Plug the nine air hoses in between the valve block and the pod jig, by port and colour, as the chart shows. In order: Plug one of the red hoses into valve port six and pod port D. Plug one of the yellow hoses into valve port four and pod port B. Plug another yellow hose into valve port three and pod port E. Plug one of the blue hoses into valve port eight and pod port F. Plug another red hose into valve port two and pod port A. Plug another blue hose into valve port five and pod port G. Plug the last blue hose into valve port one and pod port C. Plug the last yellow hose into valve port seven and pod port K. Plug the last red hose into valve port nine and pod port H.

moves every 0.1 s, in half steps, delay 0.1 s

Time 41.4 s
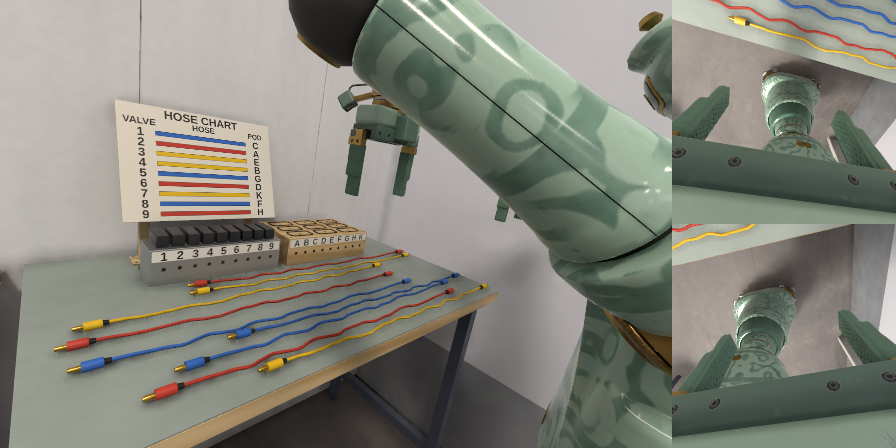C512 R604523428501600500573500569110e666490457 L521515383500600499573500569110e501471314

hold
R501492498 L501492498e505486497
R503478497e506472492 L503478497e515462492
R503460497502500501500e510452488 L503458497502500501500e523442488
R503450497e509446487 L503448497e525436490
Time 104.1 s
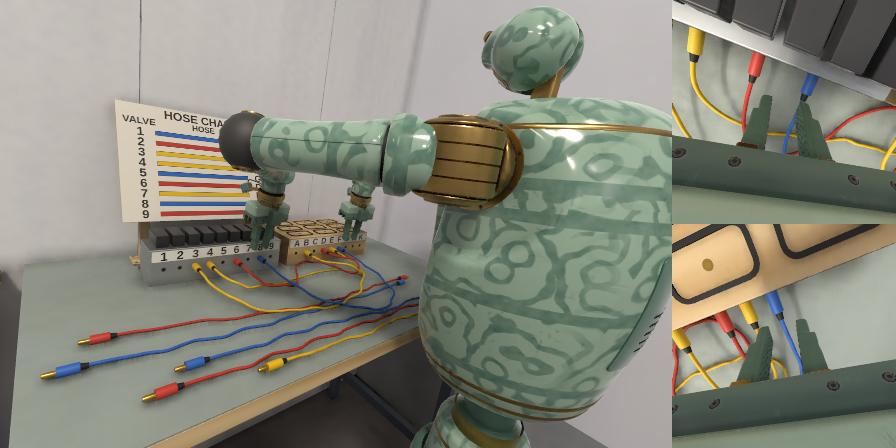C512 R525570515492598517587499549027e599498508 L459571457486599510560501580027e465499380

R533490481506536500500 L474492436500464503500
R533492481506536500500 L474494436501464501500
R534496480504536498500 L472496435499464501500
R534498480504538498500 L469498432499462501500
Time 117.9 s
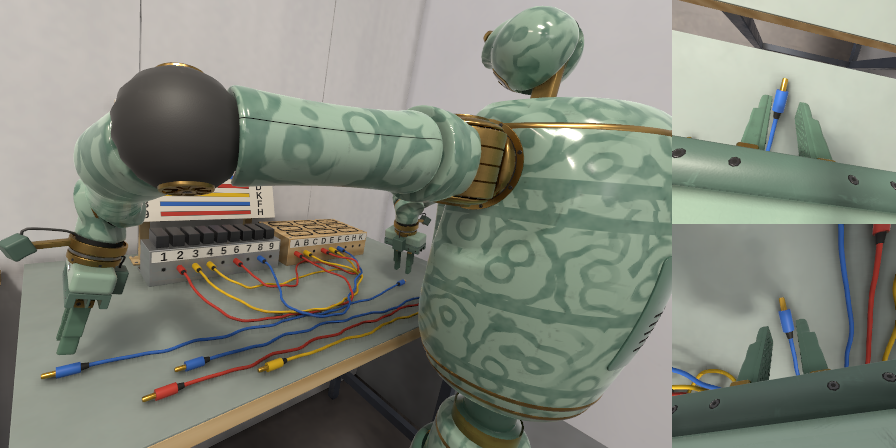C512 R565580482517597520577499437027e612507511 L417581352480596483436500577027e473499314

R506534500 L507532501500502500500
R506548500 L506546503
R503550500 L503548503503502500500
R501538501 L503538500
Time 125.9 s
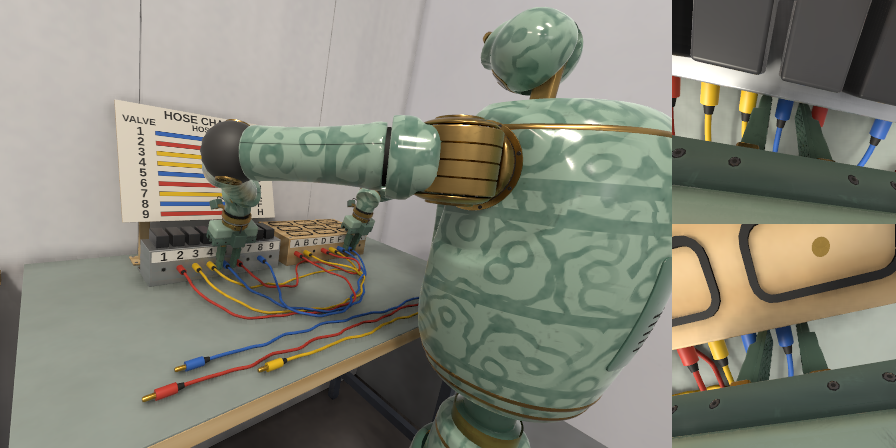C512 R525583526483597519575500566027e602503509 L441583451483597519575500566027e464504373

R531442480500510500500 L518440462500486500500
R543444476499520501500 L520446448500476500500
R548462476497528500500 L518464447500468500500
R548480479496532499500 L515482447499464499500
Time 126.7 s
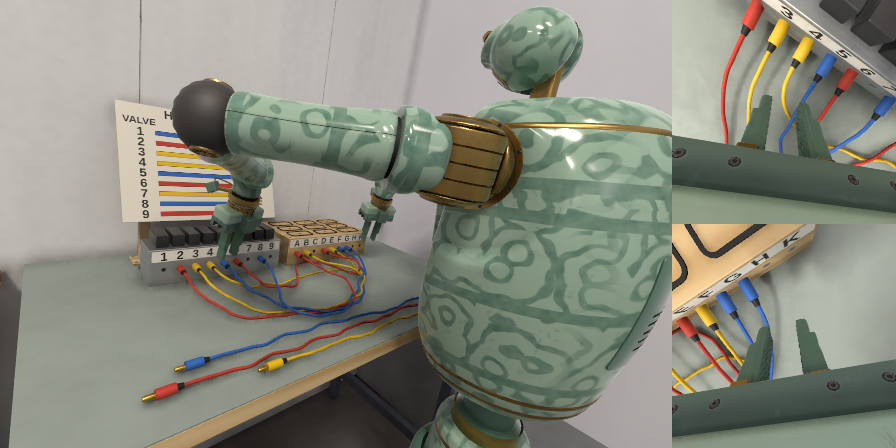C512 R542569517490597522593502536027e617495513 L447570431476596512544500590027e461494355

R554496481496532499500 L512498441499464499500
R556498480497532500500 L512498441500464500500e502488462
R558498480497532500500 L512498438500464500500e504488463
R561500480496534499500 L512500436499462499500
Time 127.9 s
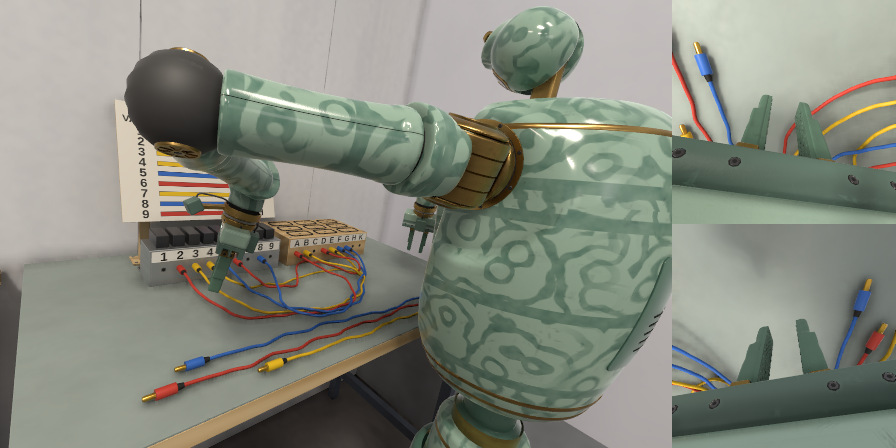C512 R581570504504598517594502466027e648497512 L455571390476597491464500593027e468495324

R575514476499534499500 L513516420499464499500
R578522476496532499500 L512522417499464499500
R579534477496530499500 L511530413500464500500
R564536482497524500500 L510534429500472500500
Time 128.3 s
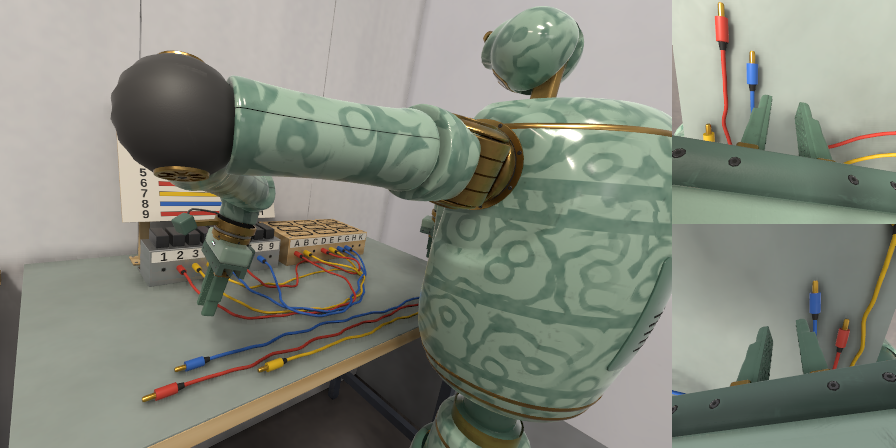C512 R597574499509599513583500444027e662500507 L457575372479597485440500580027e475499311

R536530489500514500500 L506532460497484500500
R514522496 L501524484497492500500
L498512496
hold
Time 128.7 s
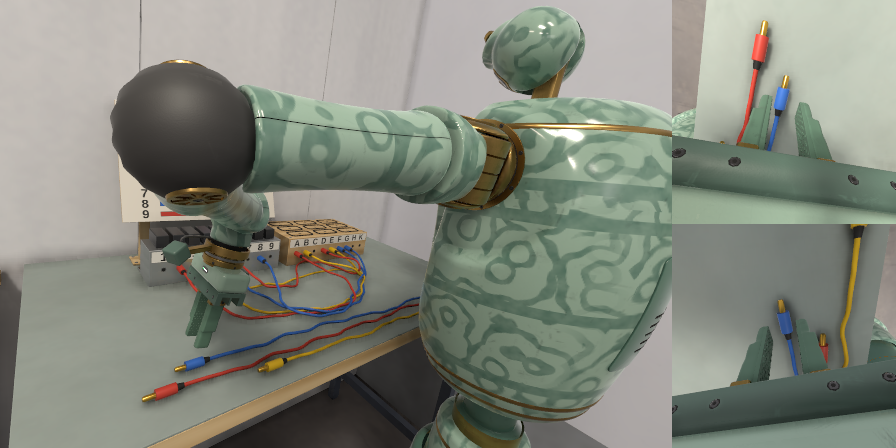C512 R604580497510599512577500436027e665502505 L458581365481597482431500573027e477500308

R500498497500500500500
hold
hold
R499516499 L501514501500502500500
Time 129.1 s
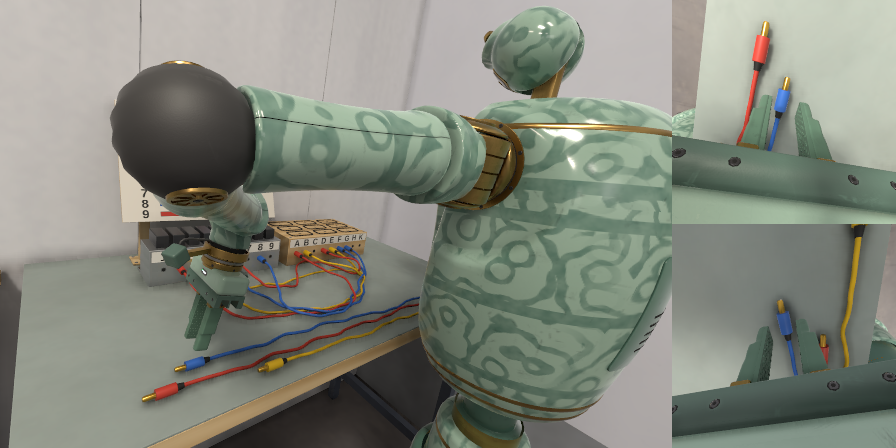C512 R604580497510599512577500436027e665502505 L458581364481597482431500573027e477500308

R497532495 L503532503500504500500
R497546495 L503546503
R497550497 L501548501
R501538499 L500536500
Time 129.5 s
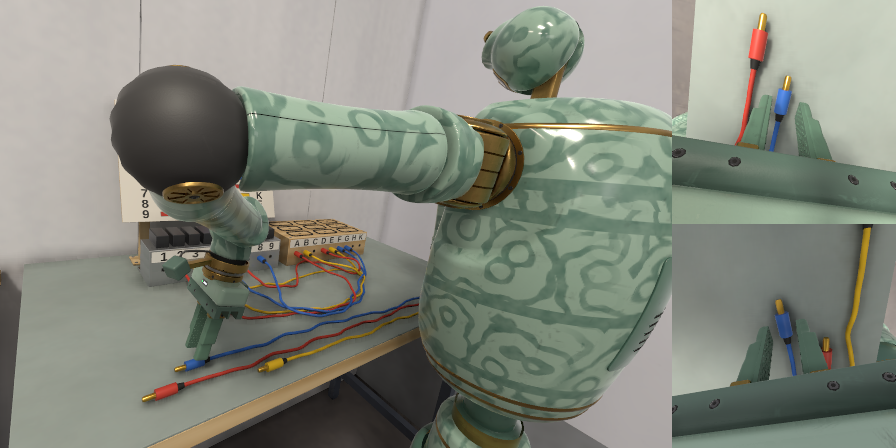C512 R604588496510599512577500436027e661505507 L458589365481597482433501574027e474500312

R501520499 L500520500
R500508500
hold
hold
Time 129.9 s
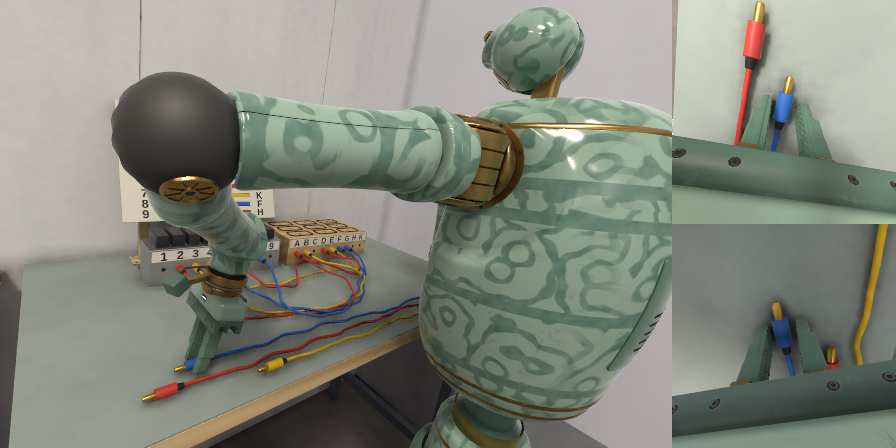C512 R604592496510599512577500436027e661506507 L458592365481596482433500574027e473500314

R500502500500502500473 L501504499500502500473
hold
hold
L499504501
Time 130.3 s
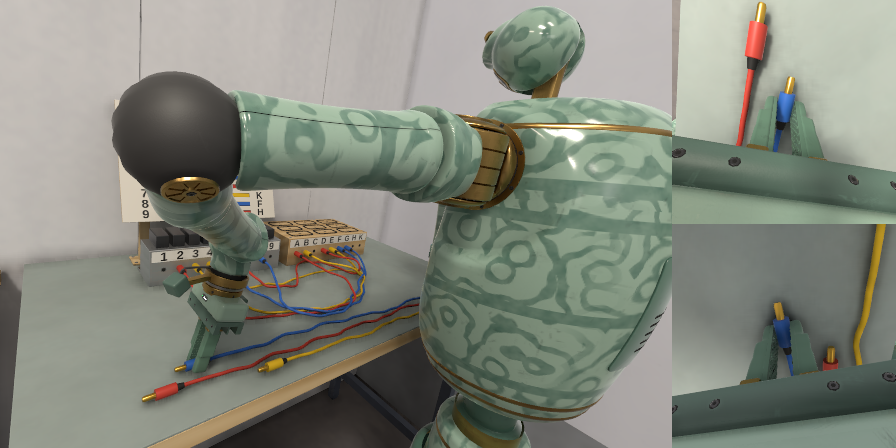C512 R604592496511599512577499436015e661506507 L459592364481596482433501575015e473500313

R497492503 L496494504
R492476506500498500500 L492474509
R477456517500492500500 L480452525503508500500
R456440531500484500500 L463438545500522500500
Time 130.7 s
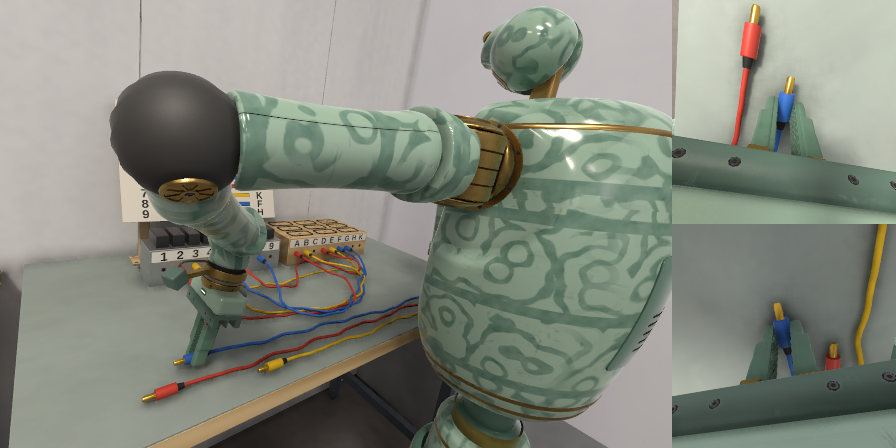C512 R602587498510599512578500438015e660505507 L457587367480597484435500576015e474500313

R436440539500474500500e456468519 L449440559500532500500
R421450537500468500500 L447450565500536500500
R415460532500466500500 L451462564500538500500
R416468522500464500500 L456470558500538500500e483500533
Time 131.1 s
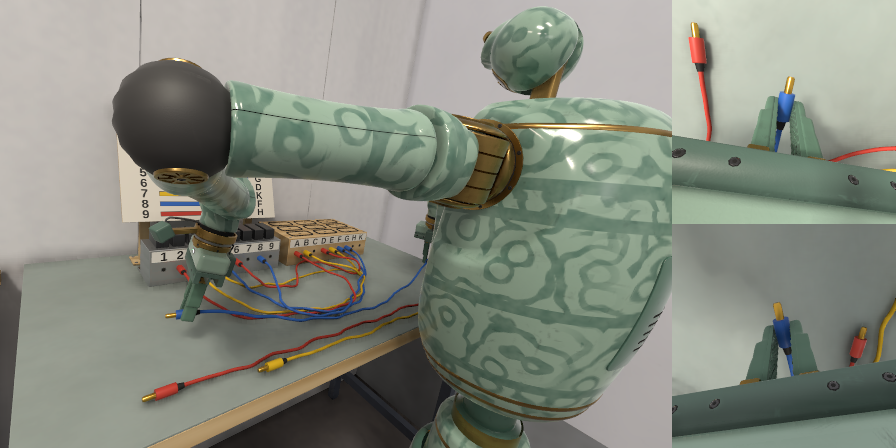C512 R586576506507599514590499456015e649499512 L446576380477597489456500590015e470497320

R419476516501464501500 L460476553501538501500e486502531
R418480510501464501500 L463482550500538503500e486494531
R418484505500464500500 L466484547501538501500e489496528
R418486502500464500500 L468488544500538500500e490500526
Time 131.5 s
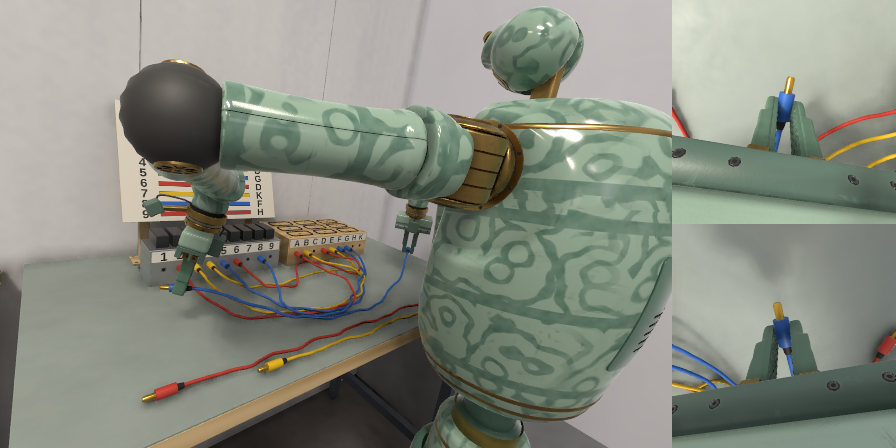C512 R569572508503599515598499482015e634496514 L438572391475597496483500599015e467497327

R419488497501466501500 L473490543500538500500e490500526
R420490493500466503500 L474492541501540501500e491496525
R420494490499464501500 L475494540501540501500
R420494487500464500500 L475494537501538501500
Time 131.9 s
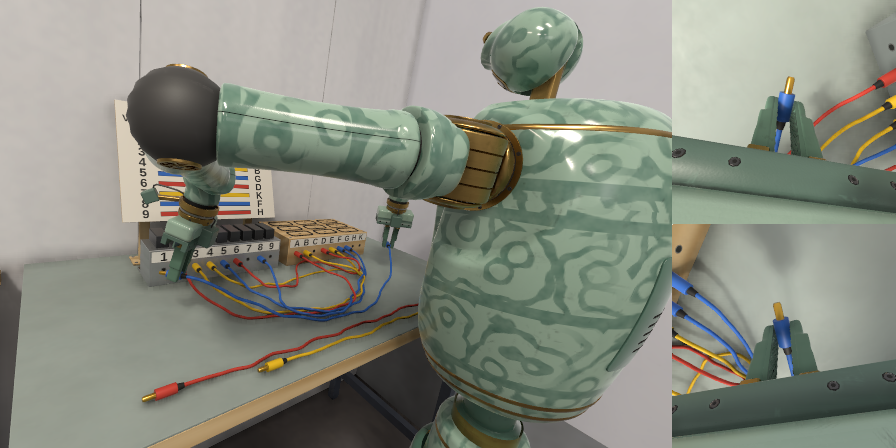C512 R551570507499599515600500508015e619495513 L432571400475597503512500599015e465496332

R421498483500464500500 L479498535500538500500
R421498480501464501500 L479498535500538500500
R422502479501464501500 L481502534500538500500
R421502477500464500500 L482504532501540501500
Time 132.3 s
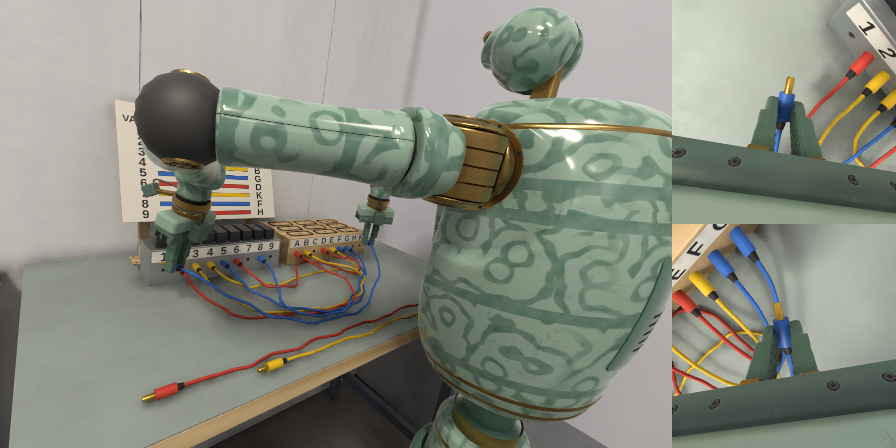C512 R534570504495599515594500534015e604495510 L427571408477597510539500592015e463497337

R421506475500464500500 L483506531501540501500
R421508475500464503500 L485508529500538503500
R418516475500466503500 L483514531499538501500
R415526475501468501500 L481522534500538500500
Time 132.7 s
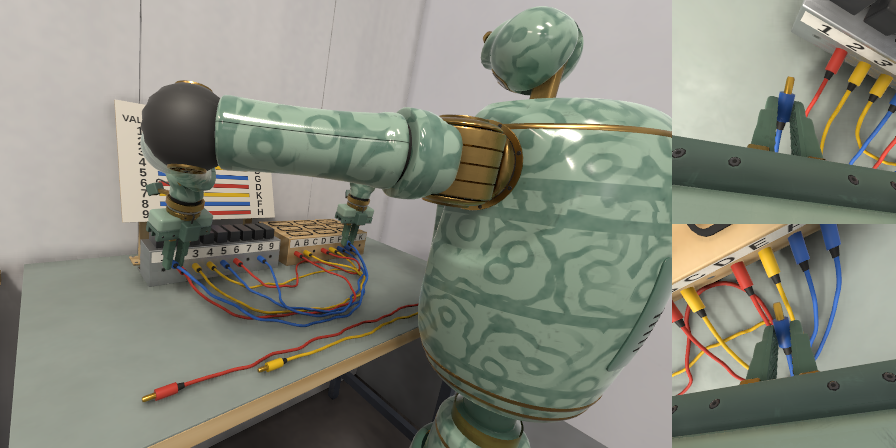C512 R517573499491599512582500557015e590498503 L423574415480597516564500577015e462499342

R422534482501476501500 L481532536501530501500
R442540493500488500500 L479544532501518501500
R463538505 L483544528
R484530509 L488534519
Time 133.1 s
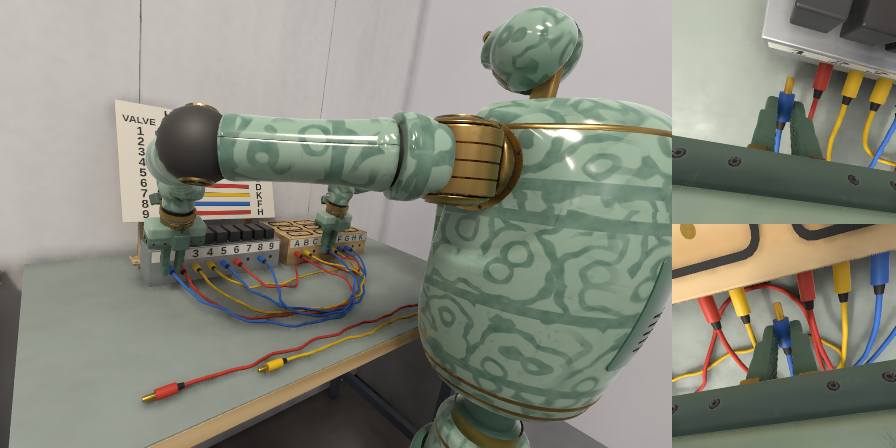C512 R503581497490599511575500566015e577505493 L419582422483597520575499566015e462504352

R495520506 L495520509
hold
L500500500
R501498501
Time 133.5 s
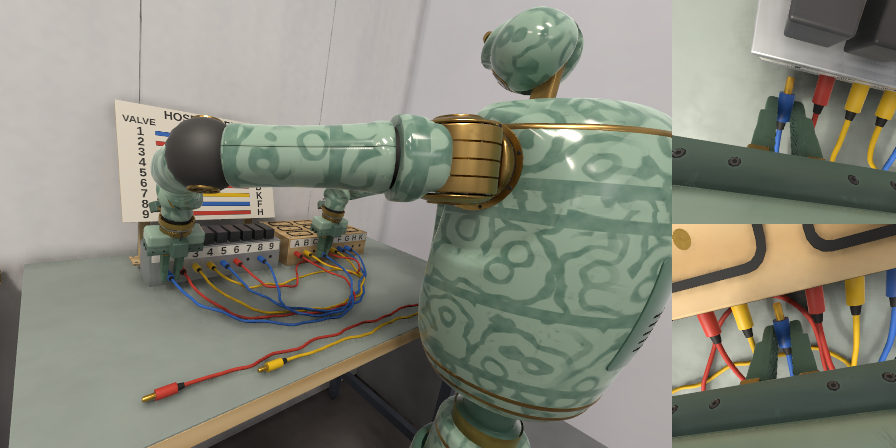C512 R502583497490599511575500566015e577507492 L418585423483597520575500566015e462506354

hold
R499500501 L499498499
R497504503 L496498499
R495506506 L495500503
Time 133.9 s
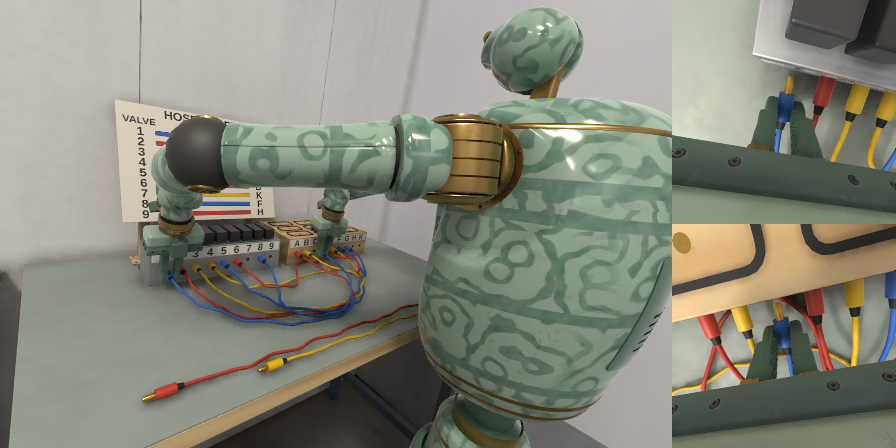C512 R502584498490599511575500566015e576507492 L418585423483597520575500566015e462506354

R493504507 L493500505
R493500507 L493498505
R493498507 L493498507
R493498507 L495498509
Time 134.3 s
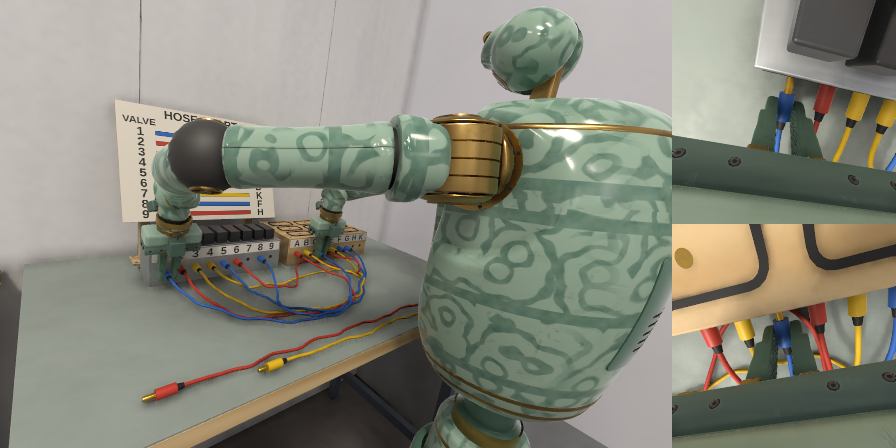C512 R500584500490599511575500566015e575508490 L416585424483597520575500566015e462507356

R495500509 L493498510
R493498510 L491500508
R492498512 L489500509
R491498513 L491500510
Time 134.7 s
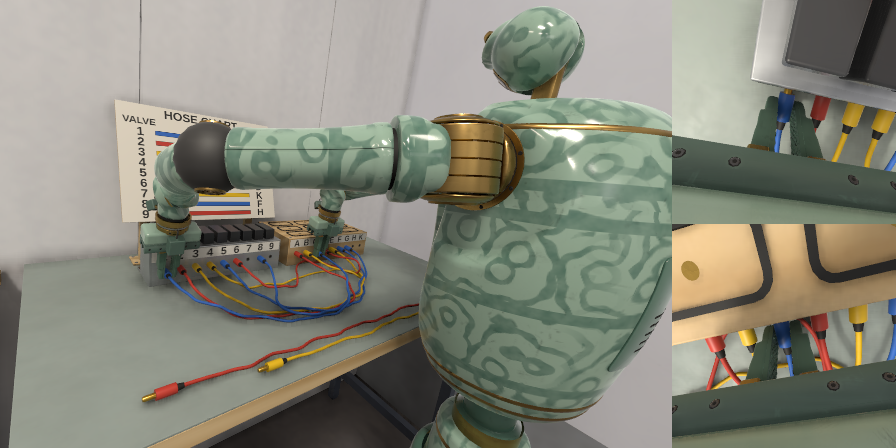C512 R499584501490599511575500566015e573509488 L415585426483597520575500566015e462507359

R491498513 L491500510
R489498515 L489500512
R487498518 L487500515
R485500519 L485500516
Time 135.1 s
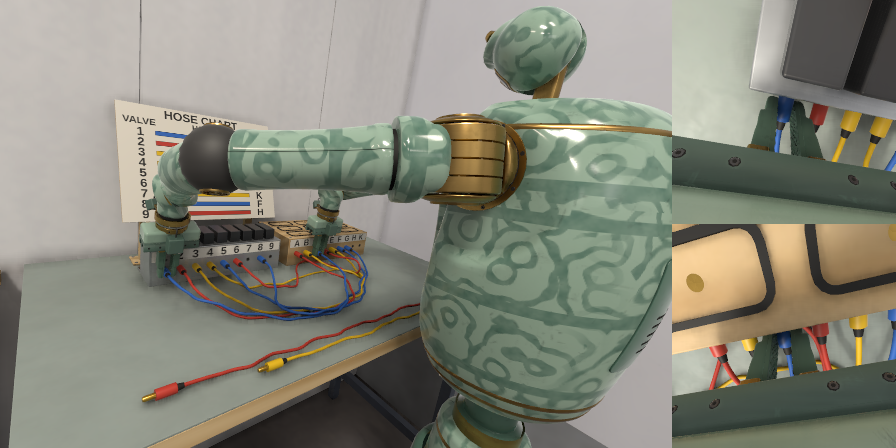C512 R498584502491599510575500566015e571510486 L414585427484597519575500566015e463508362

L488500513
L489500512
hold
hold
R495498506 L496500504503500503500
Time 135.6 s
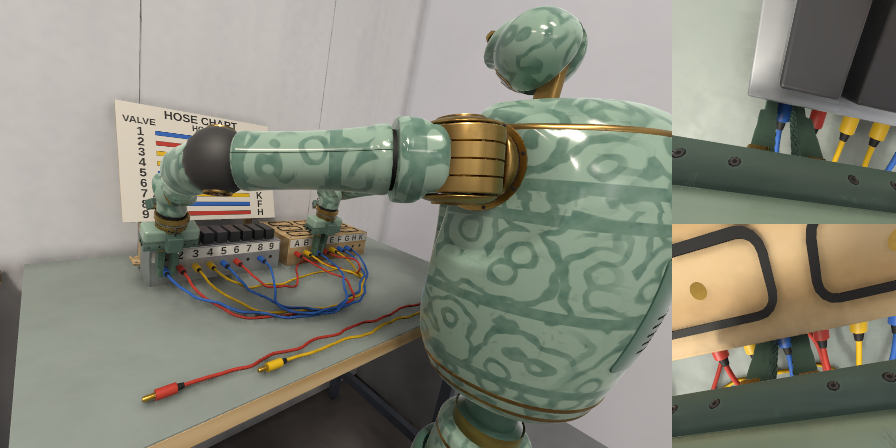C512 R498584502491599510575500566015e571510485 L414585427484597519575500566015e463508363

R500498500 L501498499e496488483
R501498499 L503498497
hold
hold
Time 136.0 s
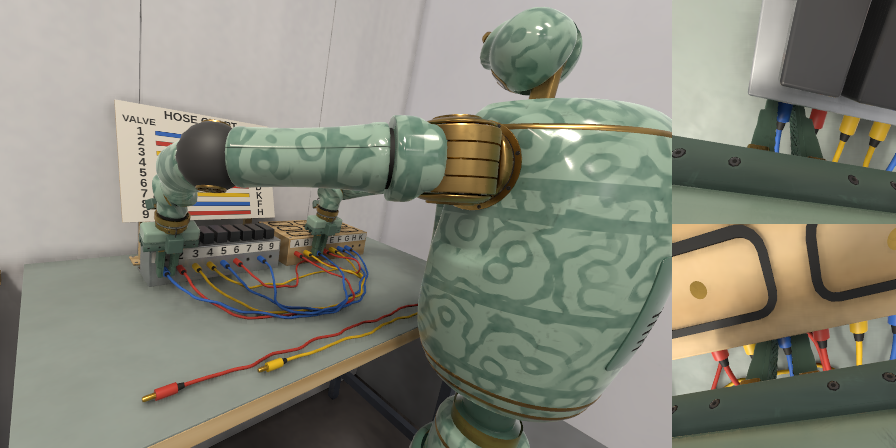C512 R498584502490599511575500566015e572509487 L414585427483597519575500566015e462507360

R501498501501500501515 L503498500500500500515
R501498501501500501512 L503498500500500500512
hold
hold
